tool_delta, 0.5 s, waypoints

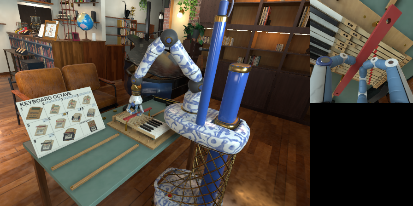R -94 550 1093, 0 100 1, -80 -1 60, 14, tips 0 -23 133, 7 9 130, -7 9 129. Base. Camera 650, 3 38 92, 100 -8 0

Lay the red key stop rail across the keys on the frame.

R498499525496498500486t500510494i496493495m504493495 B500500500
